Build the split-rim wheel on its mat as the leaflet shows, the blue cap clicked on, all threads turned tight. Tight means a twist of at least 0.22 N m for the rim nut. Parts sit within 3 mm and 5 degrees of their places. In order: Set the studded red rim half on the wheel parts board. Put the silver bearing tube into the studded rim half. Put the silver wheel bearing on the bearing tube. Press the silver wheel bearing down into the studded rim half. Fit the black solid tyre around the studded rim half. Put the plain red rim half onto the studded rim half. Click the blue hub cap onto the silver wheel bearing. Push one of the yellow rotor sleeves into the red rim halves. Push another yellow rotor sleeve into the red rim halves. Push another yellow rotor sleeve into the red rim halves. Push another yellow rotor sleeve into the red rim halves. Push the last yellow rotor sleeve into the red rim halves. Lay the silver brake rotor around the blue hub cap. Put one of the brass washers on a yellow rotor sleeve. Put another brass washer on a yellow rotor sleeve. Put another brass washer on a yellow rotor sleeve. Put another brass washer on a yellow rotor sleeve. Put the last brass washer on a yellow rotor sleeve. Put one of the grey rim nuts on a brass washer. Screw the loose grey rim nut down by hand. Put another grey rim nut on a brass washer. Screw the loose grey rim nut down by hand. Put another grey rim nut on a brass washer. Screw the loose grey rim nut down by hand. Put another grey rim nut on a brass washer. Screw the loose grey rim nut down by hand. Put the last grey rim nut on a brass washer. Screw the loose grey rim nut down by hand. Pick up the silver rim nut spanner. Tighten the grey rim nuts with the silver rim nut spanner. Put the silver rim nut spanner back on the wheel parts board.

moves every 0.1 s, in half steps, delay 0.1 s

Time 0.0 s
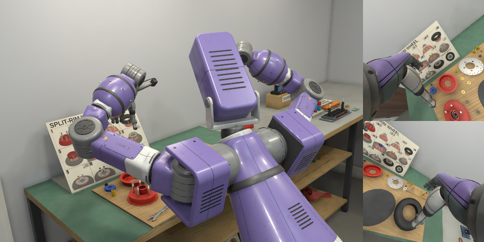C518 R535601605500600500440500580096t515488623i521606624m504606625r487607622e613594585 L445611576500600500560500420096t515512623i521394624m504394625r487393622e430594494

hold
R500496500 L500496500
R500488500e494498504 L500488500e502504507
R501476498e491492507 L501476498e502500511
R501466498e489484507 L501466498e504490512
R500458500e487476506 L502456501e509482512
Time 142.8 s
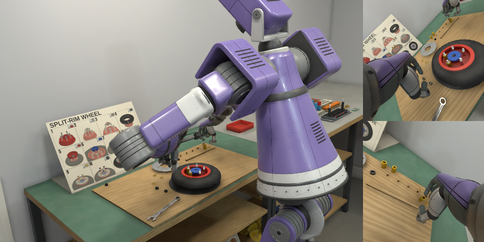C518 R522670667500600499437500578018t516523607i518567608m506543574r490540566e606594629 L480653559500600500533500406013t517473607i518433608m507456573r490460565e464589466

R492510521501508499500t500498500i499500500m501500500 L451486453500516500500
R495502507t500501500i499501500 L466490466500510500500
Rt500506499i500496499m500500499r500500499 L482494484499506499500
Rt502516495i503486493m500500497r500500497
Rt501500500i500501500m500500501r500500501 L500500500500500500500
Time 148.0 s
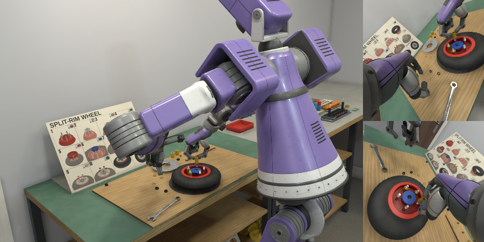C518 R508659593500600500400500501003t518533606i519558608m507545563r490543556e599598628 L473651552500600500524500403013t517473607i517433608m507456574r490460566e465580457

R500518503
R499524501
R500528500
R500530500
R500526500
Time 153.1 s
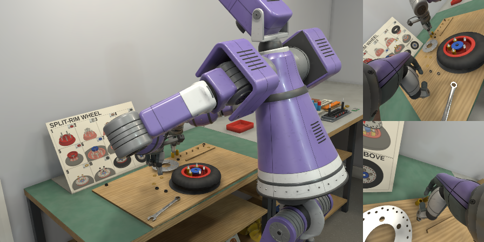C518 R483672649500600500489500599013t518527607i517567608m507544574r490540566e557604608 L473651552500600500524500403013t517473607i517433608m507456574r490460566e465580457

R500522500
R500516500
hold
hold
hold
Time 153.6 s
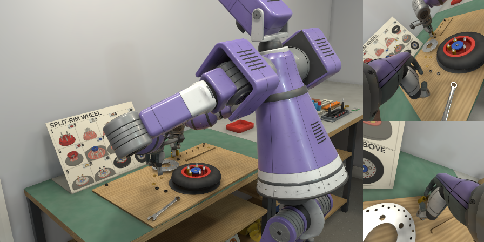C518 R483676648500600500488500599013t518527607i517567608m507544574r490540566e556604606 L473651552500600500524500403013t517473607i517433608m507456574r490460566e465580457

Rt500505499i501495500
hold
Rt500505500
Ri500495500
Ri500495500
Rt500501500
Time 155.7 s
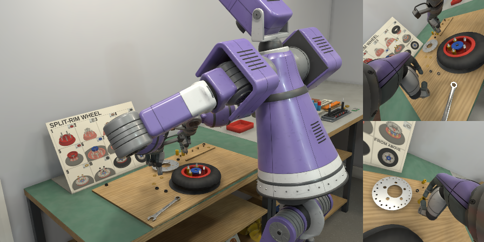C518 R498662620500600500475499597002t518533606i518558608m507544564r490541557e579611615 L473651552500600500524500403013t517473607i517433608m507456574r490460566e465580457

R549478409499486499500e527516494
R548476407499486499500r500501499e522514491
R549480409499488499500e515516489
R544482415500490500500
R541490424499490499500
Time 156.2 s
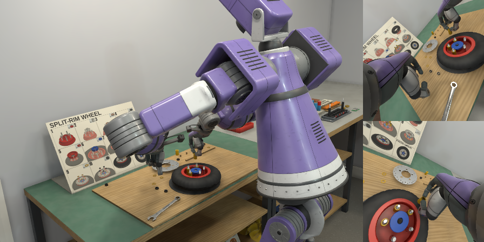C518 R511656596499600500464500593003t518533606i519558608m507545563r490543556e584615612 L473651552500600500524500403013t517473607i517433608m507456574r490460566e465580457

R529500446499492499500
R515518469
R505522490500498500500
R500512497
hold
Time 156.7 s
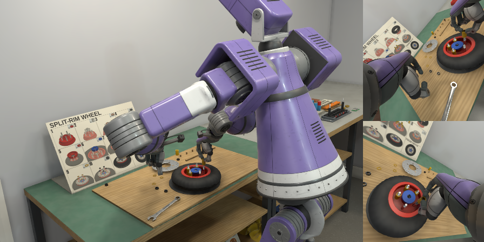C518 R516658587500600500459500591003t517533606i519558608m507545563r490543556e586618610 L473651552500600500524500403013t517473607i517433608m507456574r490460566e465580457

hold
hold
R500504500
R501508499
R501514499
R500520500
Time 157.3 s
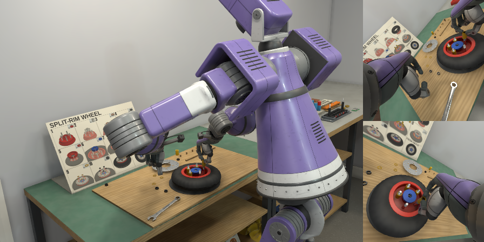C518 R516660586500600500459500591003t517533606i519558608m507545563r490543556e587618609 L473651552500600500524500403013t517473607i517433608m507456574r490460566e465580457

R500528500e501502499
R500530500
R500526500t502507497
R500522500
R501512499
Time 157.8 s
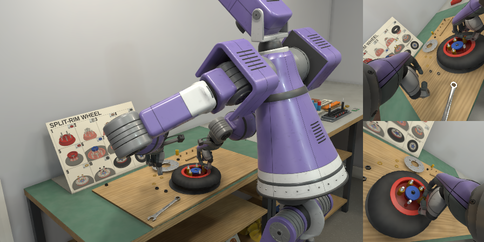C518 R516666586500600500459500591003t518533606i519558608m507545563r490543556e588619609 L473651552500600500524500403013t517473607i517433608m507456574r490460566e465580457

hold
hold
Rt501505498i501494497
Rt500502499i500498499
Rt500499500i500501500
R500502500t500498500i500501500
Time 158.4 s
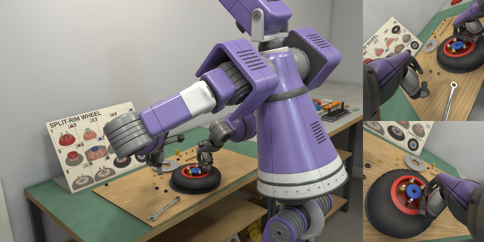C518 R516667586500600500459500591003t519533606i519559608m507545563r490543556e588619608 L473651552500600500524500403013t517473607i517433608m507456574r490460566e465580457

Rt500497500i500502500
R500500500t500497500i500502500
Rt499494501i499507500m500500502r500499502
Rt499496500i499506499m500499506r500499505
Rm500498507r500499505
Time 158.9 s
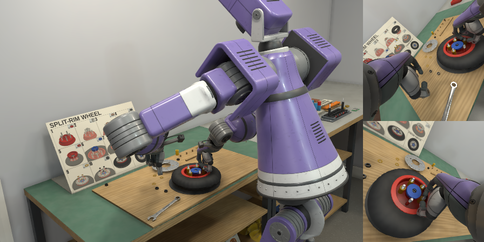C518 R516667586500600500459500591011t518528607i518564608m507545564r490542557e588619608 L473651552500600500524500403013t517473607i517433608m507456574r490460566e465580457

Rm500499507r500499505
R499496501m500500505r500499505
R499482501i499500500r500499505
R498468504m500501502
R491468522500504500500
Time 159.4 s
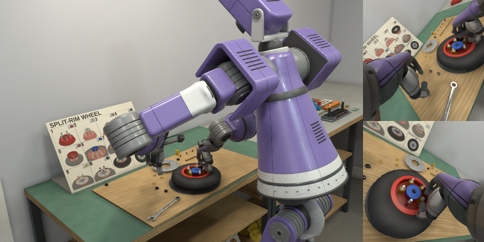C518 R516665586499600500459500591013t518527606i517567607m507543573r490541565e587619609 L473651552500600500524500403013t517473607i517433608m507456574r490460566e465580457

R481478547499510499500t499500500e489480518
R470492574499514499500e489478521
R462506589500516500500e491480519
R462516595500516500500e487484515
R462516595501516501500e484484512
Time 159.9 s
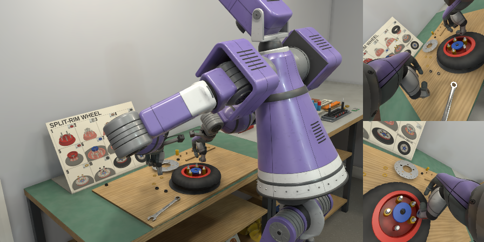C518 R509662603500600499469501595014t517527606i517567607m507544574r490541566e585614614 L473651552500600500524500403013t517473607i517433608m507456574r490460566e465580457

R462514595501518501500e477484508
R459514597501518501500e472484505
R459514595500518500500e465484503
R461516593500516500500e459484500
R461514596501516501500e453480497
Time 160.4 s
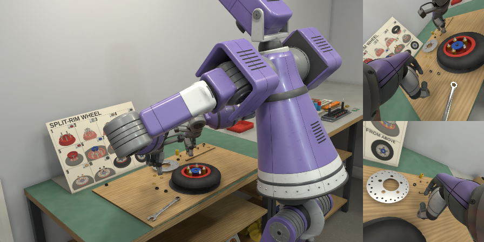C518 R499666628500600499485501599014t517527606i517567607m507544574r490541566e576610615 L473651552500600500524500403013t517473607i517433608m507456574r490460566e465580457

R461514596501518501500e447478492
R464514588501516501500e440476488
R467514577501514501500e437476482
R474508560503510500500e446478482
R481508542503508500500e455482484
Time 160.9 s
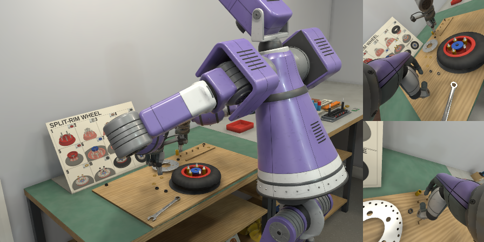C518 R490670651500600499499501600014t517527606i517567607m507544574r490541566e561603611 L473651552500600500524500403013t517473607i517433608m507456574r490460566e465580457

R491504522e476490489
hold
hold
R500502497500500500500
R500502500
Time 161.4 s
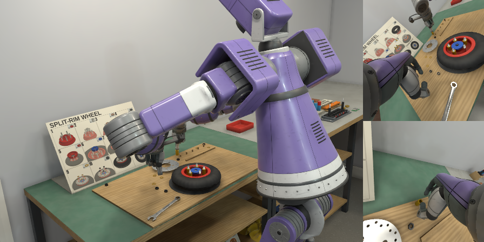C518 R488671655500600500501500600014t517527606i517567607m507544574r490541566e558602610 L473651552500600500524500403013t517473607i517433608m507456574r490460566e465580457

R500512500
R500520500
R501524499
R499520499
R500514500
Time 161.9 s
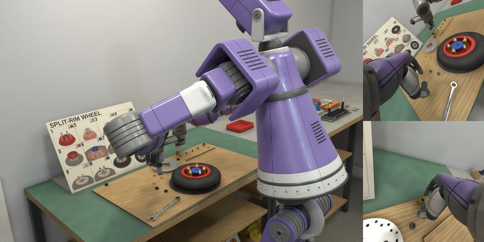C518 R488675655500600500502500600014t517527606i517567607m507544574r490541566e556603607 L473651552500600500524500403013t517473607i517433608m507456574r490460566e465580457

R500504500
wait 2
Rt500503500i500497500
Rt501505500i501495500
hold
Ri500495500
